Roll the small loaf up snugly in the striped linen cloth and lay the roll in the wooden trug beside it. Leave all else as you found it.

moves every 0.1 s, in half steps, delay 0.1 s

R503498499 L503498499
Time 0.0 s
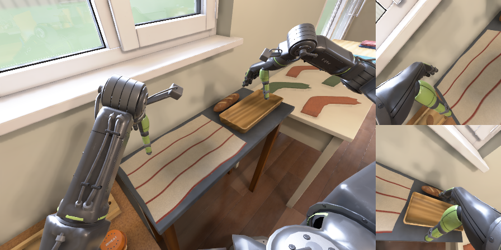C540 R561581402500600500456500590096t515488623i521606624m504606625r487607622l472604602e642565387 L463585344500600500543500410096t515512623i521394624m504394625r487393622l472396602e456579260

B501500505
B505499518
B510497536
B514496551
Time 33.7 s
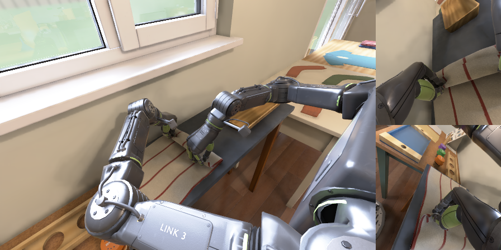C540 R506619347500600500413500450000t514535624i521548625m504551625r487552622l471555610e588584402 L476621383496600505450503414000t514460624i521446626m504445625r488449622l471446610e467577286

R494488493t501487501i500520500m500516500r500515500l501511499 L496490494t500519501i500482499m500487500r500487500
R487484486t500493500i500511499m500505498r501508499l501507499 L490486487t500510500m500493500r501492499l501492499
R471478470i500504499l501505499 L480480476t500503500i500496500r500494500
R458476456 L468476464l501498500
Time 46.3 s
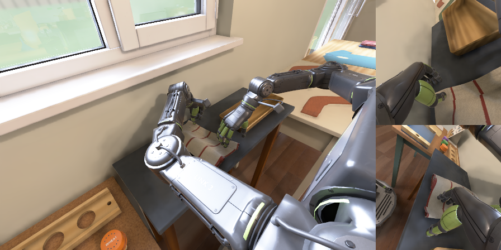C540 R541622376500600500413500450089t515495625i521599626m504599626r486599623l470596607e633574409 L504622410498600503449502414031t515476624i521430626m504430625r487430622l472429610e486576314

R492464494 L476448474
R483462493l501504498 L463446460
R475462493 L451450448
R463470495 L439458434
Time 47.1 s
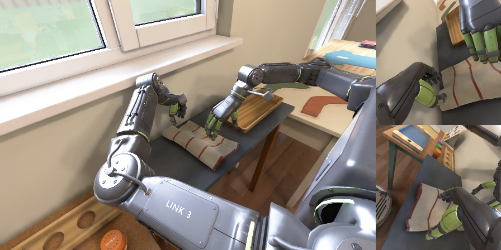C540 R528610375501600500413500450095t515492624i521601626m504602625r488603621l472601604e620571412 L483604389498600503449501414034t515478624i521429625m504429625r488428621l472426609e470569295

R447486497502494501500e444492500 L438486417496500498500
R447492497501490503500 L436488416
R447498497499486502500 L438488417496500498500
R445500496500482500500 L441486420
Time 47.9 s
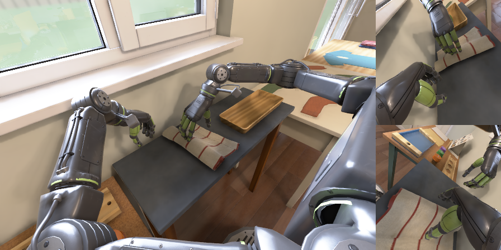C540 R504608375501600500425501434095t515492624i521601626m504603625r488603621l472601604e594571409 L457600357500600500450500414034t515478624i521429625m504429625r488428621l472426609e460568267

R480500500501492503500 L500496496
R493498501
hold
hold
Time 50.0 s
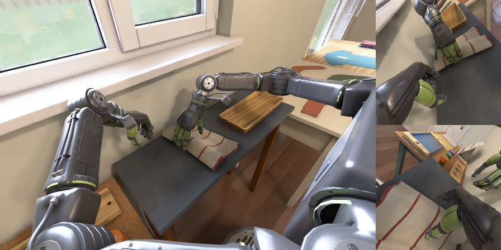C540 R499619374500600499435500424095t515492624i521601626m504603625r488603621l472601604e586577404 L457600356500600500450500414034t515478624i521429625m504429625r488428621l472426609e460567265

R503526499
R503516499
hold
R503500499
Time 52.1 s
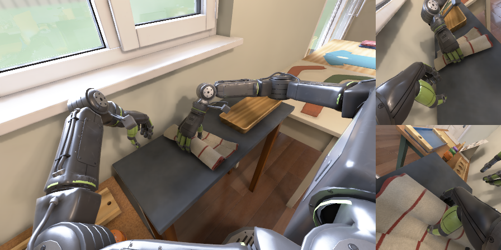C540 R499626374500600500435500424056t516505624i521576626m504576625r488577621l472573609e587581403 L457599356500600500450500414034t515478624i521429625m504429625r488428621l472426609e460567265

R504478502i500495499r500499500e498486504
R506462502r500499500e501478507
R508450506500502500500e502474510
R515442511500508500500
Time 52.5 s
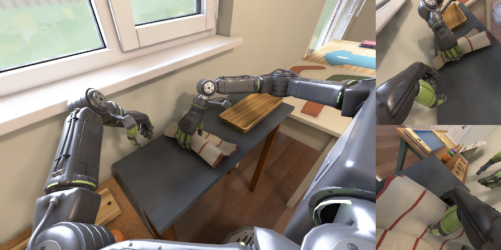C540 R500621375500600500435500424056t516505624i521577626m504576626r488576622l472573609e587578404 L457600356500600500450500414034t515478624i521429625m504429625r488428621l472426609e460567265

R521438516500516500500
R531438524500524500500
R539440532499532502500
R544442534499534502500
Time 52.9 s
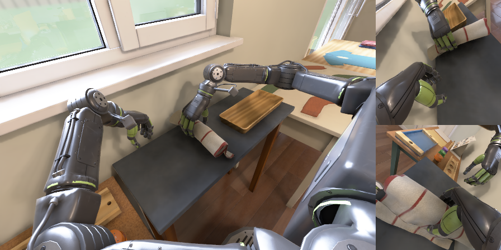C540 R505608379500600501425500434056t516505624i521577626m504576626r488576622l472573609e593572408 L457599356500600500450500414034t515478624i521429625m504429625r488428621l472426609e460568265

R548446536500534500500
R549454538501536498500
R551464539500536500500e561472511
R554472541500536500500
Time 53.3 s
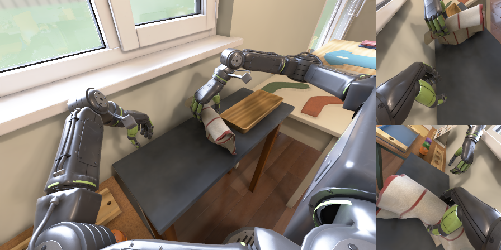C540 R515598387500600500410500457056t516505624i521577626m504576626r488576622l472573609e606566412 L457599356500600500450500414034t515478624i521429625m504429625r488428621l472426609e460568265

R556476542500534500500
R556478542500534500500
R555478543501536498500r500499500
R555478543501536498500
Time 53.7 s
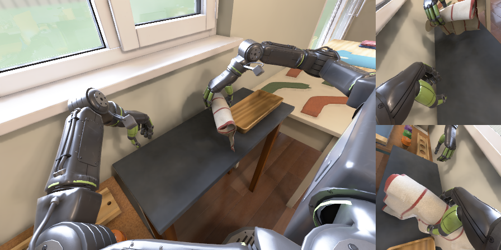C540 R529593398500600500401500486056t516506625i521577626m504576626r488576622l472572609e625562412 L457599356500600500450500414034t515478624i521429625m504429625r488428621l472426609e460568266

R556478542500534500500r500499500
R556480542500534500500r500499500
R554482545501536498500
R552486551501536498500r500499500e551486487
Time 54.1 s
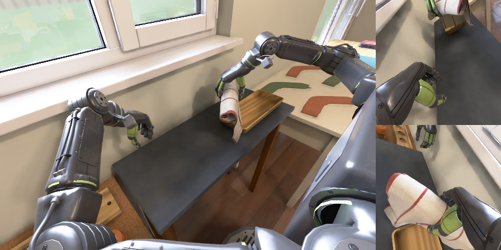C540 R539589406500600500400500510056t515506624i521578626m504576626r488575622l472572609e635560411 L457599356500600500450500414034t515478624i521429625m504429625r488428621l472426609e460568266

R551490559500534500500r500499500
R550496565500534500500r500499500
R549500569501536498500r500499500
R549500569501536498500
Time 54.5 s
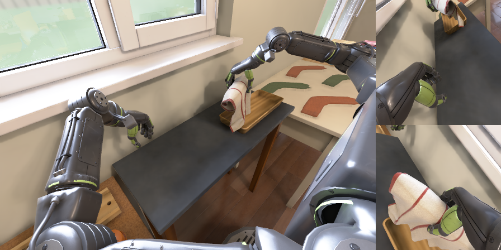C540 R550588420500600500407500536056t515506624i521578626m504576626r488574622l472572609e646558407 L457599356500600500450500414034t515478624i521429625m504429625r488428621l472426609e460568266

R549502569500534500500r500499500
R543506567502532501500 L501498498
R537510562503530499500
R523522553501524498500
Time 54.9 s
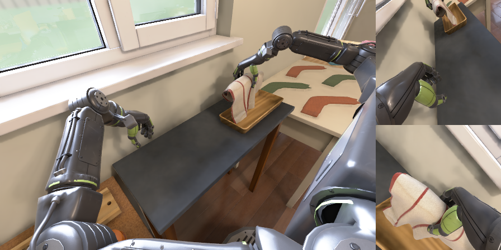C540 R561590437500600500421500561056t515506624i521578626m504575626r488574622l472572609e653558404 L457599356500600500450500414034t515478624i521429625m504429625r488428621l472426609e460568266

R511530546501516498500
R502526531502510501500
R497518516502506501500
R498506504
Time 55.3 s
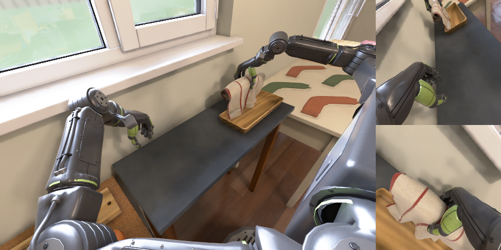C540 R562596445500600500427500568056t515506624i521578626m504575626r488574622l472572609e652560405 L457600356500600500450500414034t515478624i521429625m504429625r488428621l472426609e460568266

hold
hold
hold
hold
R497496497
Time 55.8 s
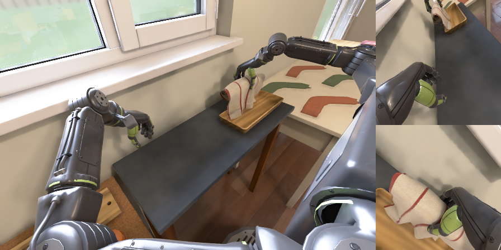C540 R562597445500600500427500568056t515506624i521578626m504575626r488574622l472572609e652560405 L457599356500600500450500414034t515478624i521429625m504429625r488428621l472426609e460568266

R495496496
hold
hold
hold
R503502493
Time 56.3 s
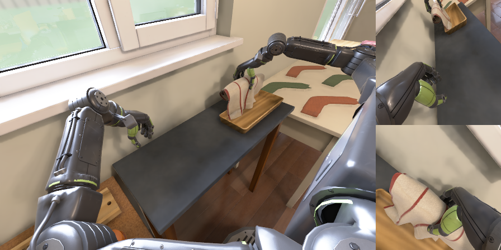C540 R562597445500600500427500568056t515506624i521578626m504575626r488574622l472572609e651560405 L457599356500600500450500414034t515478624i521429625m504429625r488428621l472426609e460568266

R508512486
R516526479
R522536475
R524542469
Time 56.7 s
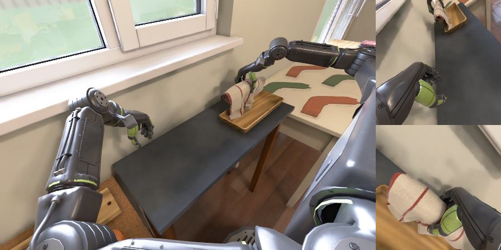C540 R564601442500600500427500568056t515506624i521578626m504575626r488574622l472572609e654560404 L457599356500600500450500414034t515478624i521429625m504429625r488428621l472426609e460568266

R527546468
R527548468
R524548469
R522546470
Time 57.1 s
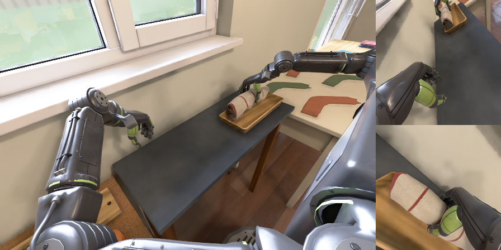C540 R570614435500600500427500568056t515506624i521578626m504575626r488574622l472572609e662561399 L457599356500600500450500414034t515478624i521429625m504429625r488428621l472426609e460568266

R520542474
R516534479
R511526485
R507516490
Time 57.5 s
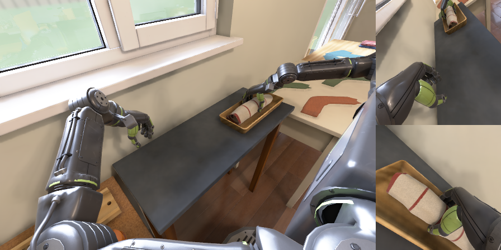C540 R574622431500600500427500568056t515506624i521578626m504575626r488574622l472572609e665561396 L457599356500600500450500414034t515478624i521429625m504429625r488428621l472426609e460568266

R502508494
R502502496
hold
R501498498
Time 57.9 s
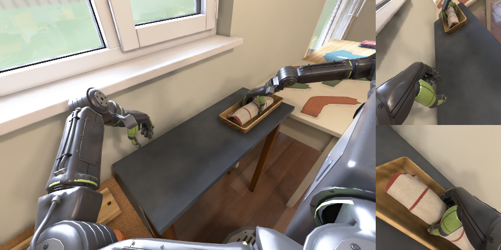C540 R574624431500600500427500568056t515506624i521578626m504575626r488574622l472572609e665561396 L457599356500600500450500414034t515478624i521429625m504429625r488428621l472426609e460568266

Rr500498500
Ri500494499r500499500
Rt500508500i500498500m500501500r500503500l500504501
R501496498t500502500i500506500m500509500r500511500l500512501
R499494497t500498500i500511500m500514500r500514500l500518499
R499492497t500496500i500511500m500513500r500513500l501513499
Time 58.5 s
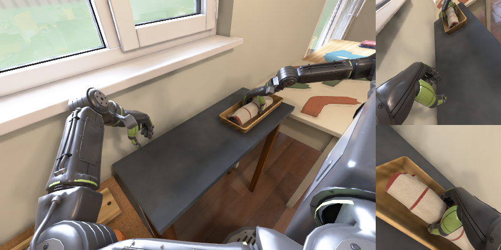C540 R574623431500600500427500568059t515507625i521582626m504580626r488580622l472581610e665561396 L457599356500600500450500414034t515478624i521429625m504429625r488428621l472426609e460568266

hold
R501492498m500502500l500503499
R501484498
R501474498
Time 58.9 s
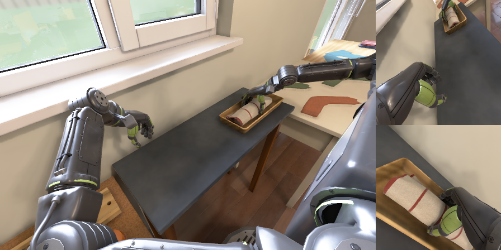C540 R574622431500600500427500568072t515503624i521591626m504590626r488590622l473591608e665561396 L457599356500600500450500414034t515478624i521429625m504429625r488428621l472426609e460568266

R501458498
R502442496
R507432490
R514426482i500499500
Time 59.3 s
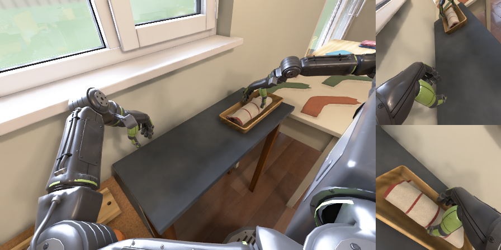C540 R574612430500600500427500568072t515503624i521591626m504590626r488590622l473593608e666559396 L457599356500600500450500414034t515478624i521429625m504429625r488428621l472426609e460568266

R524422469
R533422458
R537424455499500502500
R533430458
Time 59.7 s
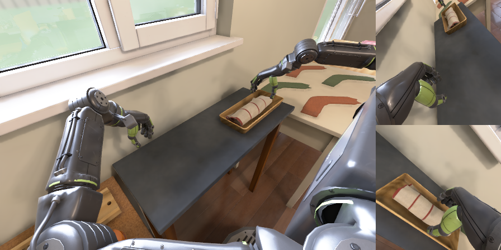C540 R580596423500600500427500568072t515503624i521590626m504590626r488590622l473593608e672556391 L457599356500600500450500414034t515478624i521429625m504429625r488428621l472426609e460568266

R525448467
R516468479e507502494
R507484490
hold
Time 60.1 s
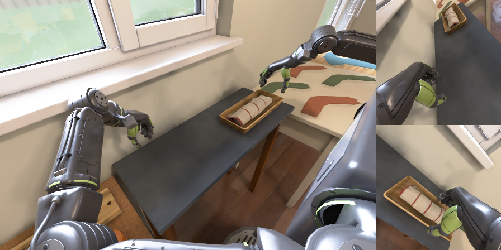C540 R585586417499600500427499568072t515503624i521590626m504590626r488590622l473593608e676554386 L457599356500600500450500414034t515478624i521429625m504429625r488428621l472426609e460568266

hold
hold
hold
R501496498
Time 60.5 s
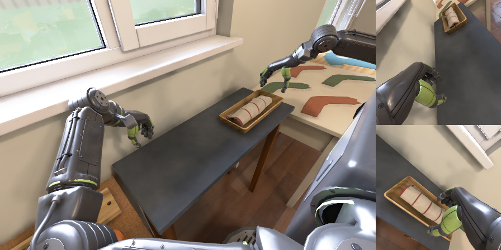C540 R585586417500600500427500568072t515503624i521590626m504590626r488590622l473593608e676554386 L457599356500600500450500414034t515478624i521429625m504429625r488428621l472426609e460568266

hold
hold
hold
hold
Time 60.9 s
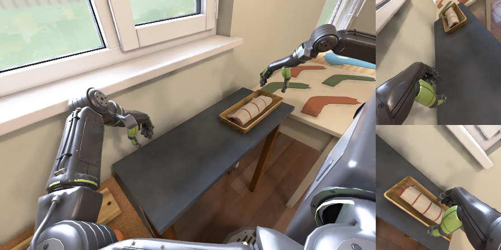C540 R585586417500600500427500568072t515503624i521590626m504590626r488590622l473593608e676554386 L457599356500600500450500414034t515478624i521429625m504429625r488428621l472426609e460568266

done
